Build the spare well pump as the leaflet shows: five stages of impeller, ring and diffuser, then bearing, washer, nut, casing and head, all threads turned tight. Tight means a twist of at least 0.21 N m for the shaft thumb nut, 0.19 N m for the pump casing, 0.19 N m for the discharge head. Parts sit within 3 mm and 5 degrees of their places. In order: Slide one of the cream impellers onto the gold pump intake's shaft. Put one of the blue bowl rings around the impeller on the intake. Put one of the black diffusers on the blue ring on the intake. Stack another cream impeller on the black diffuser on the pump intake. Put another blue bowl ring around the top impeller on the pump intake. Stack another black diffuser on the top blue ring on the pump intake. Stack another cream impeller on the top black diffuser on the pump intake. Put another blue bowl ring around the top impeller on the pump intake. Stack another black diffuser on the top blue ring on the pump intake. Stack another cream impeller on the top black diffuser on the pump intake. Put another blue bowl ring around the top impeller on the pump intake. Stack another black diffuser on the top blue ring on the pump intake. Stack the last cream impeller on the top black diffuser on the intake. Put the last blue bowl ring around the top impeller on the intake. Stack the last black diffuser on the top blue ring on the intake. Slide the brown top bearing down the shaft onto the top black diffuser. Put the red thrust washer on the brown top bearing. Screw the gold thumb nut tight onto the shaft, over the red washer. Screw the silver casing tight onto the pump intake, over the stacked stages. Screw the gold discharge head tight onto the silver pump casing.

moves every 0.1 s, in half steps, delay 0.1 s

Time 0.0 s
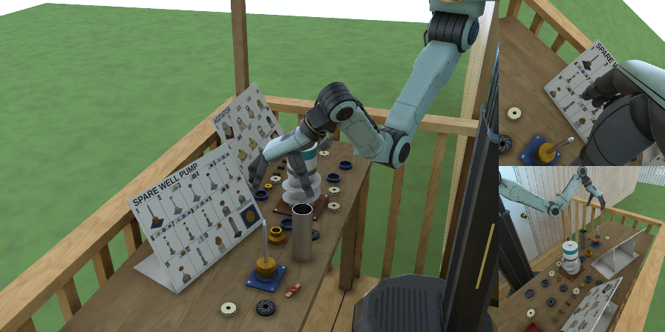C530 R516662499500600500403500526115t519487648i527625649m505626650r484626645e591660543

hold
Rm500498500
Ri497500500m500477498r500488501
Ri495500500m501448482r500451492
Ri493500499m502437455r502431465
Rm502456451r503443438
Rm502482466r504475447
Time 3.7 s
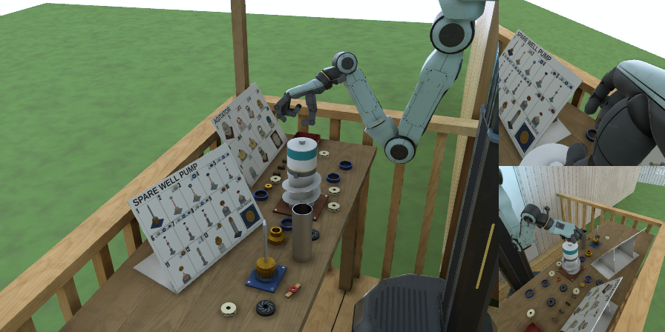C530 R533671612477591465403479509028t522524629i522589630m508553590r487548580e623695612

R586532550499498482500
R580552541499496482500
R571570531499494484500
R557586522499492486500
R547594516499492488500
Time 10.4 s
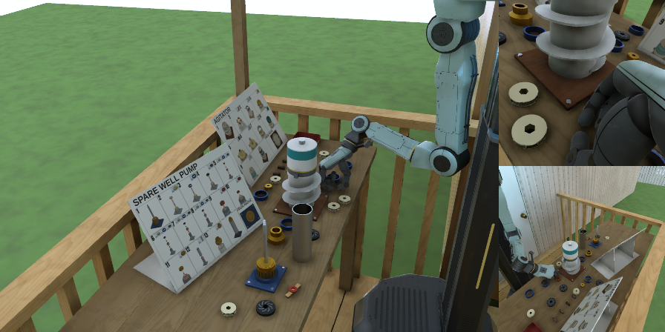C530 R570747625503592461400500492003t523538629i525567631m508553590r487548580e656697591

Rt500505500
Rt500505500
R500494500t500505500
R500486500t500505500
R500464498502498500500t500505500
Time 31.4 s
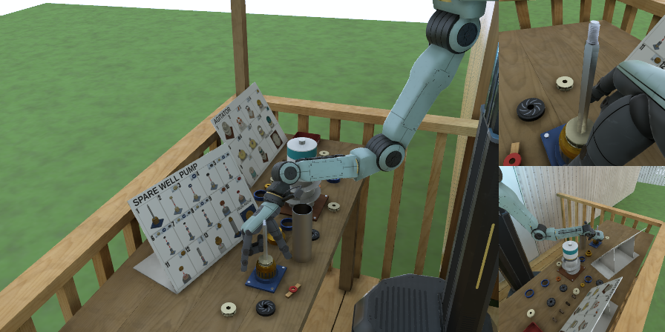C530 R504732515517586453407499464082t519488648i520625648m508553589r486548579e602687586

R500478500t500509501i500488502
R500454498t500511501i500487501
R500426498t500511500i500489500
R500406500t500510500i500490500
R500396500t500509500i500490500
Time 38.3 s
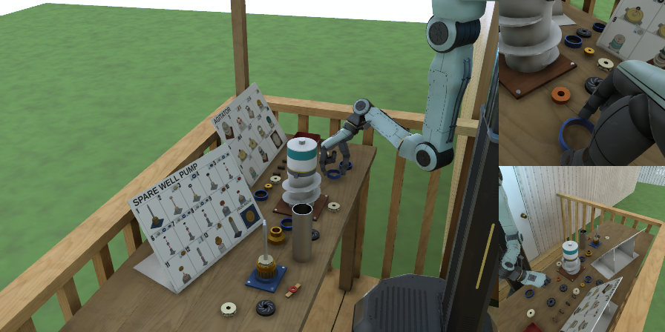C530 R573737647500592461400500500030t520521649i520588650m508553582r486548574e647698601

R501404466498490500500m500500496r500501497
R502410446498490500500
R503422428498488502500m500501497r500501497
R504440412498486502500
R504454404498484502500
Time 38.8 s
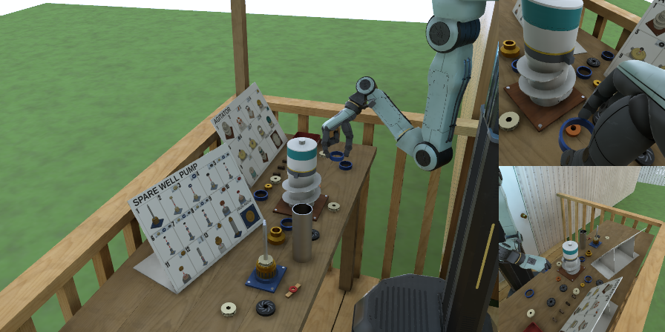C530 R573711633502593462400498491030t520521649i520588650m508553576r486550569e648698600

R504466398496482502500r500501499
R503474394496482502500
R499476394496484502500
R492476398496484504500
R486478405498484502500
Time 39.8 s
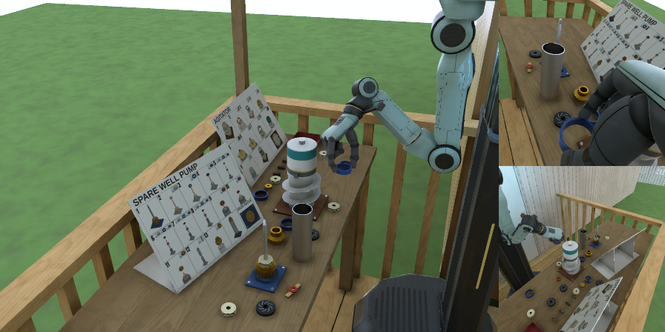C530 R568696582512593465408497462030t520521649i520588650m508554576r486551568e651698601

R450476412498482498500
R442476413498482500500
R436476415498482500500
R429476417500482500500
R425476419500482500500
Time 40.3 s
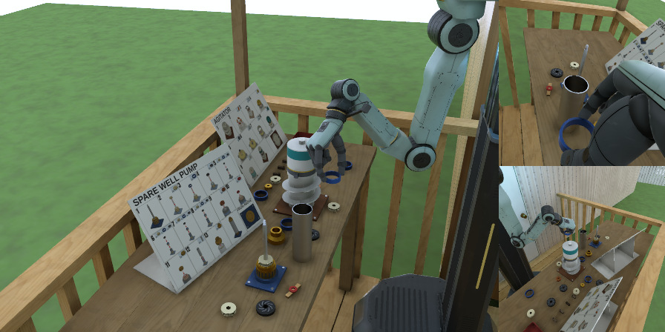C530 R555690561519593467414499448030t520521649i520588650m508554576r486551568e631697601

R423476423498482500500
R421476427498482500500
R417478428498482500500
R415480430498482502500
R415482432498484502500
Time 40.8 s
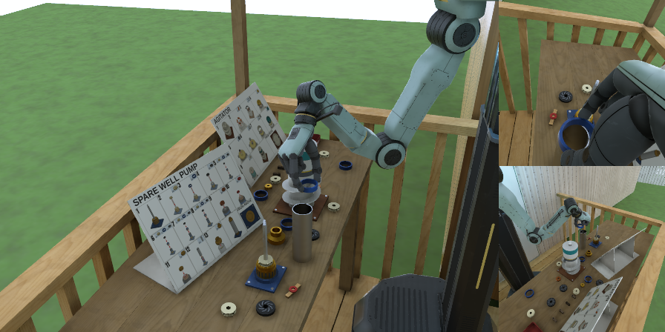C530 R532683538527592472426501432030t520521649i520588650m508554576r486551567e598686591

R413486432498490502500
R415494432500500502500
R419502436500512502500
R434514447498524502500
R454524462498534502500
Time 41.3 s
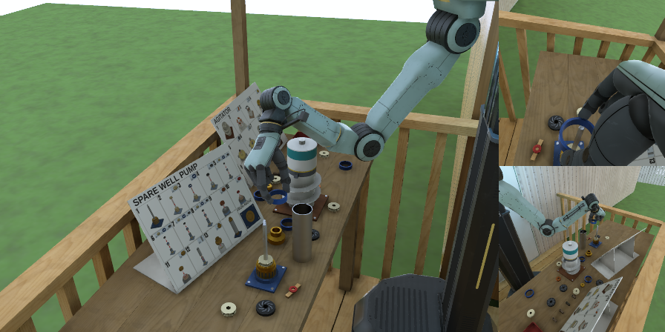C530 R511681522528592473429502430030t520521649i520588650m508554576r486551567e583675583

R475526475500538504500
R489532485500538504500
R496552494500530502500
R498574498500518502500
R500596498500508502500
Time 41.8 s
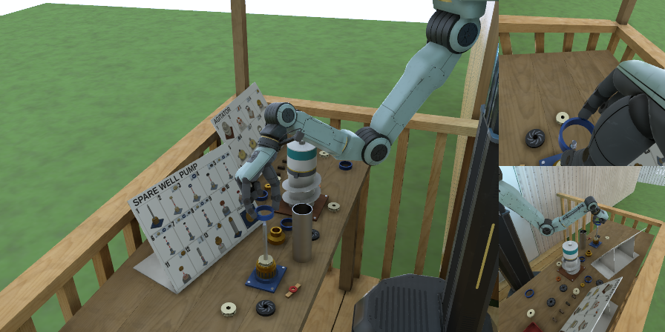C530 R504690516518592466411501455030t520521649i520588650m508554576r486551567e589678580

R500606500
R500608502
R500600502
R502578502
R502554502
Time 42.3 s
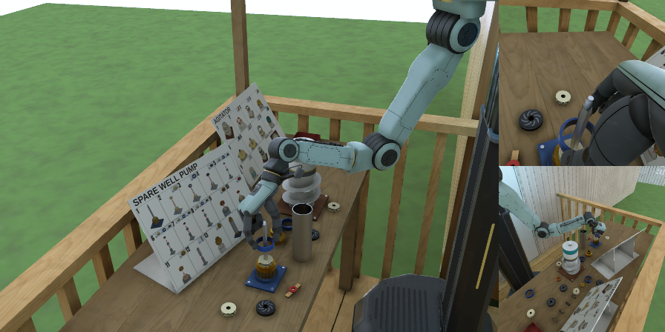C530 R503717515517592465409501458030t520521649i520588650m508554576r486551567e597684583

R500528500
hold
hold
hold
R500508500
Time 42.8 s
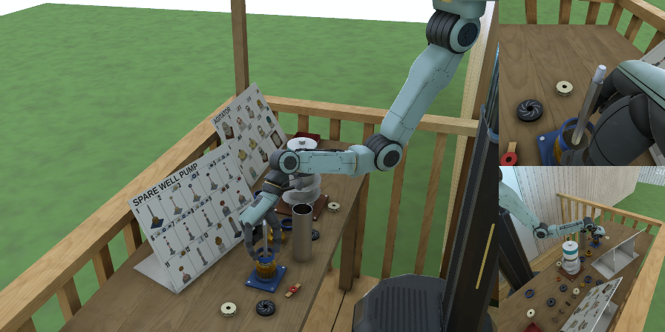C530 R504724515516592465409500458030t520521649i520588650m508554576r486551567e599685583

R502516500
R502520500
R500518498
R500514500
R500510500
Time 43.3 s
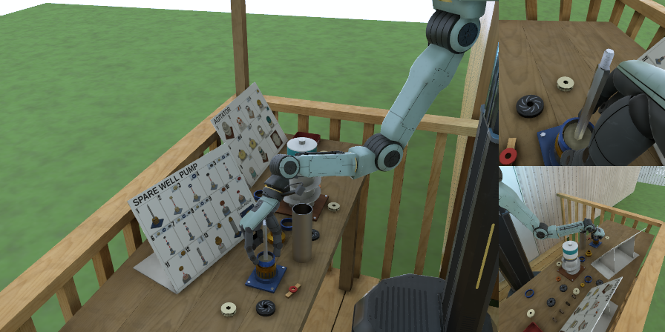C530 R504728515517592465409500458030t520521649i520588650m508554576r486551567e599685584

R500506500
hold
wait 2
Rt501508500i500494500
Rt500494502i499509502m500499504r500500502
Rt500478502i499528501m500500507r500498506
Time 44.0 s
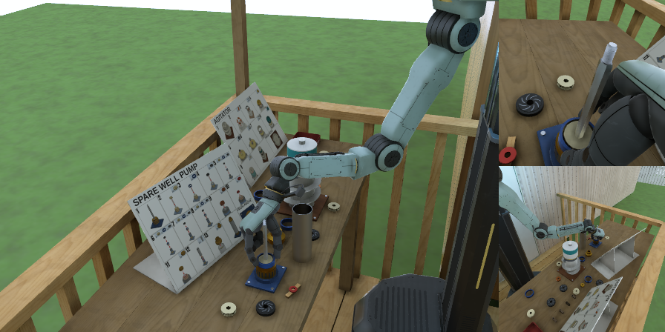C530 R504729515516592465409500458031t520521649i520588651m508554576r486551568e600685584

Rt500474500i499533498m500501509r501497508
Rt500475496i501522496m500500507r501497508
Rt500485496i501511497m500499506r500499506
Rt500492498m500499504r500500504
hold
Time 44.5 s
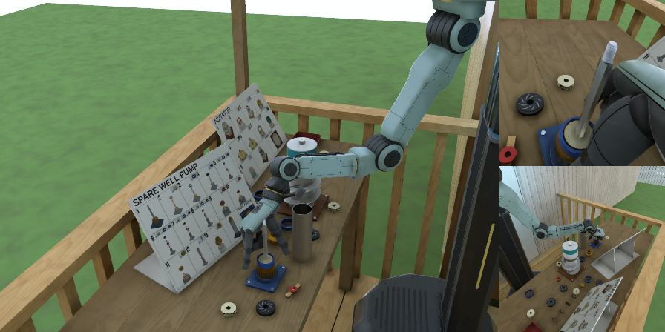C530 R504730515516592465409500458080t520488648i520622649m508553588r487548578e600685584

hold
R498482500t500506501i500498500
R498458500t500510501i500494501
R500430500t500511501i500492502
R500412500t500511500i500491501
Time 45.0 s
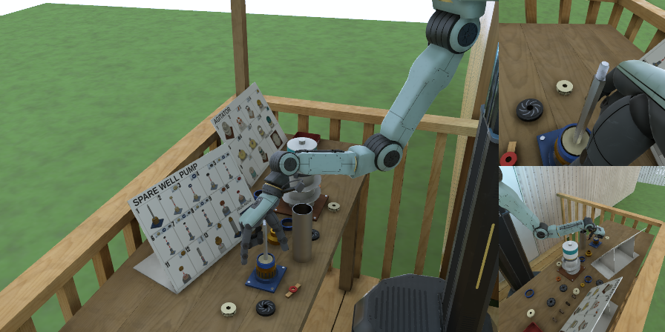C530 R504723515516592465409500458072t520495649i520620649m508553589r487548580e599685583

R500400500t500510500i500490500
R500396500t500510500i500490500
R500394500t500509497i500490500
R498402494500502498500t500510490i500490495
R497442468500510498500t501510485i500490489
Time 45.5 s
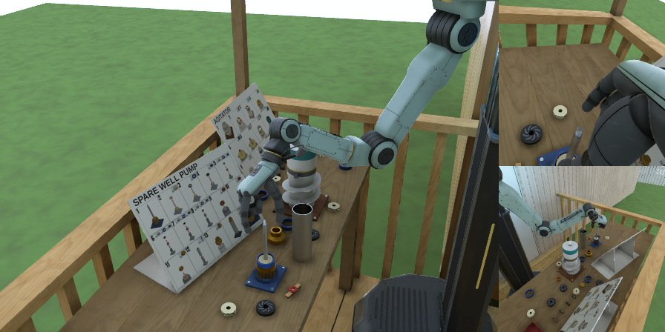C530 R504696515516592465409499459047t520512647i520603650m508553589r487548580e594681581

R497490440500518500500i500495492
R497532422500524500500i501496492
R498556416500528500500t499501498i501497494
R500558416500532502500t498500499
R503554420500534502500t500500499
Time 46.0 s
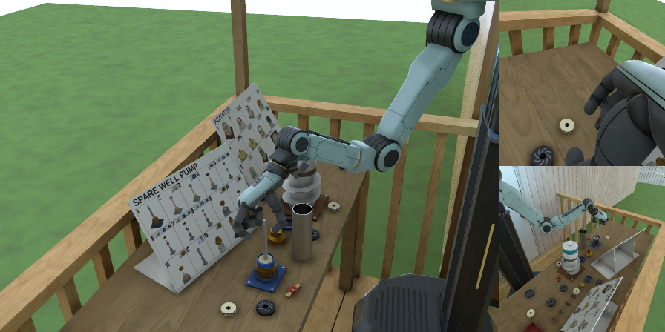C530 R502699497509592462402501478033t520520633i521593636m508553589r487548580e594679572

R505564436500530502500t501500500i500500499
R504578454500524502500
R503592474500516502500
R503602488
R502604496500504500500
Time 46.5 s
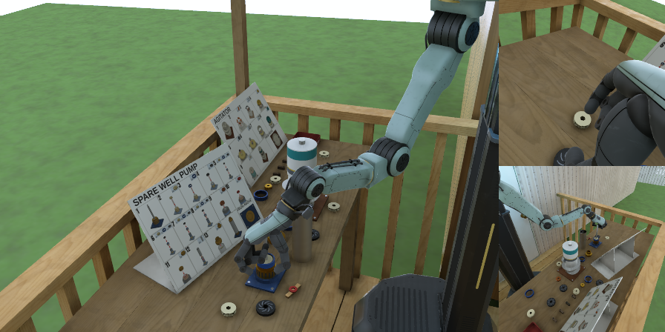C530 R502720484500592462400500499033t521520633i521592634m508553589r487548580e599678564

R502598500
R502578500
R502554502
R500526502
hold
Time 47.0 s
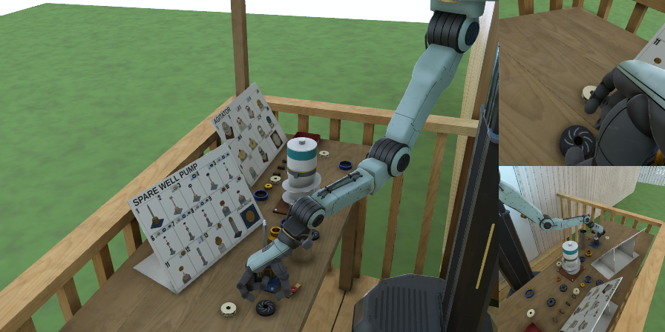C530 R503740483500592462400501500033t521520633i521592634m508553589r487548580e599678564

hold
R502500500
hold
hold
R500508500
R500518500
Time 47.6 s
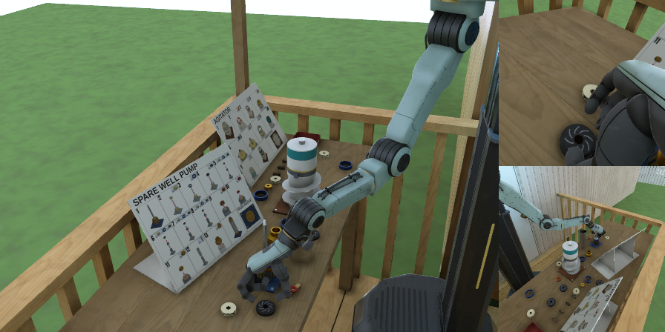C530 R503740483500592462400500501033t521520633i521592634m508553589r487548580e599678564

R500526500
R500526500
R500522500
R500514500
hold
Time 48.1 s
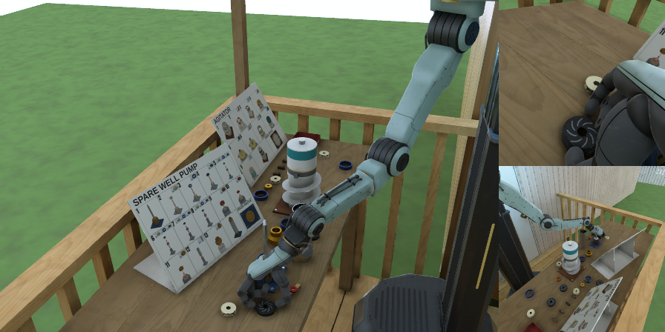C530 R503746483500592462400500501033t521520633i521592634m508553589r487548580e598678563

hold
hold
hold
R500502500t501503496i501496496
R500504502t501505496i501495496
Ri501496497
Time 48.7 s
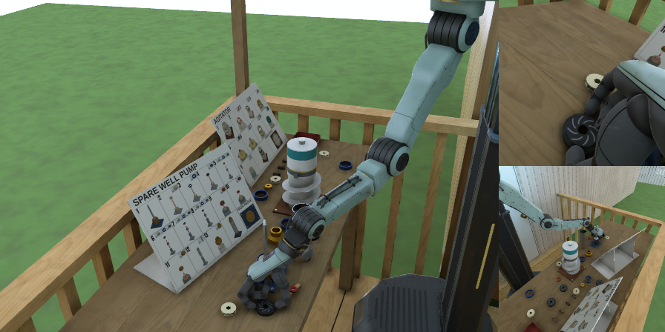C530 R503748483500592462400500501030t521522631i522590632m508553589r487548580e598677563

R502502502i501497499
R502502500t499500502r500500499
R500502500t500503501i501494498m500500497r500500497
Rt500506500i501492498m500500496r500500496
R500502500m500500496r500500496
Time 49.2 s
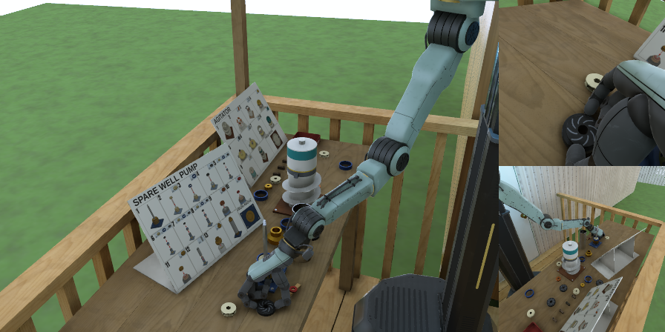C530 R503748484500592461400500501028t522523631i523588630m508553588r487548578e598677563

R500492500t500508498m500500496r500500496
R502476500m500500496r500500497
R500446500t501508497m500500496r500500497
R500420500m500500496r500501497
R500402500500498500500
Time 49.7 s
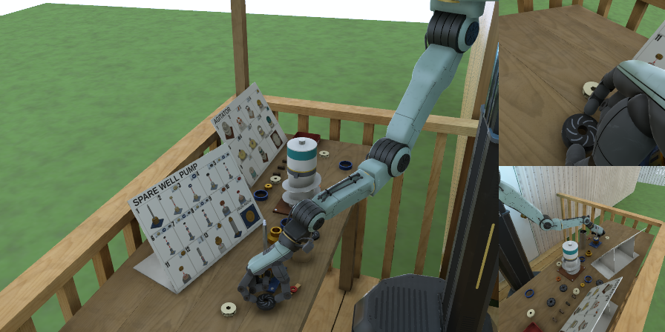C530 R503737484500592461400500501028t522523630i523588631m508553580r487549571e600679564

R500396502m500500497r500501497
R498392502500498500500
R498390504500496500500m500501497r500501498
R500390508500492500500
R499396518500488498500r499502499
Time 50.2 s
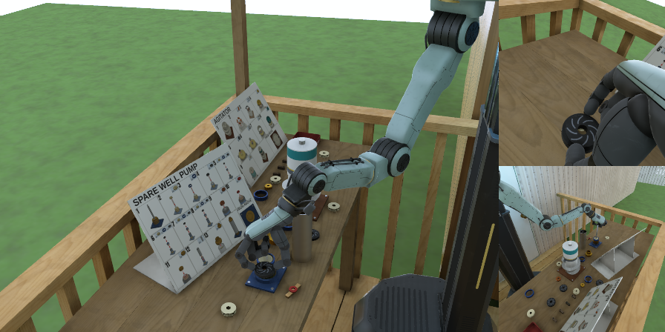C530 R503711484500592461400499499029t522523630i523588631m508553576r487550568e599679564

R500422544500478498500
R501446570500468500500
R504458588500466500500
R504456594500468498500
R502466590500468498500
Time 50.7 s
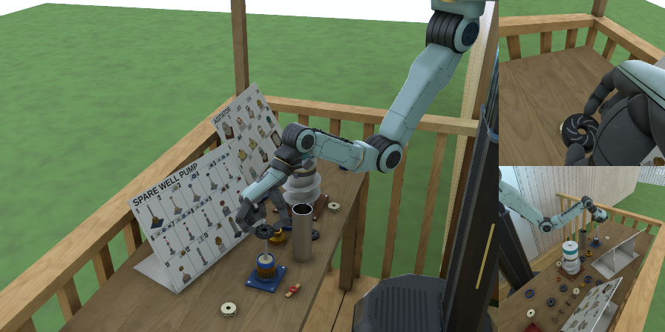C530 R504692504510592463404499473029t522523630i523588631m508554576r486552567e594680574

R499480578500470498500
R496508548500480498500
R497530520
R500526504
hold
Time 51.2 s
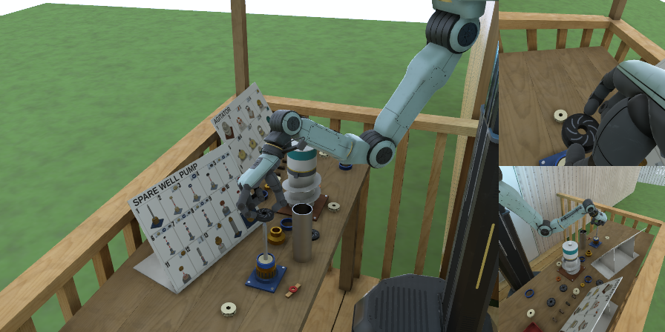C530 R504694515516592465409500459029t522523630i523588631m508554576r486552567e592680580

R500500500500498500500
hold
hold
hold
R500502500
R498506500
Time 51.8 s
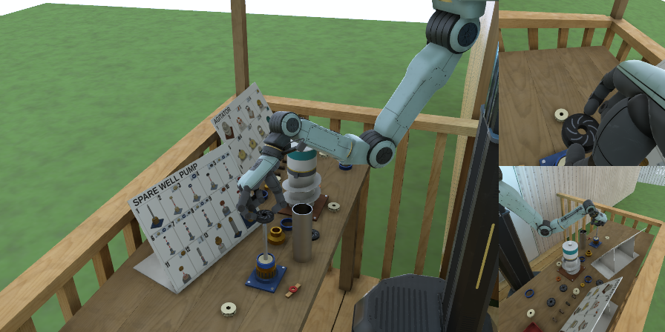C530 R504694515516592465409500458029t522523630i523588631m508554576r486552567e592680580

R500510502
R500512502
R500512500
R500510500
R500510500
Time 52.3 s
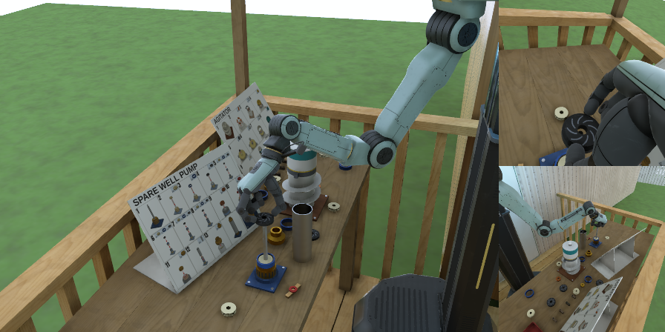C530 R504696515517592465409500458029t522523630i523588631m508554576r486552567e593681581

R500510500
R500510500
R500510500
R500510500
R500510500
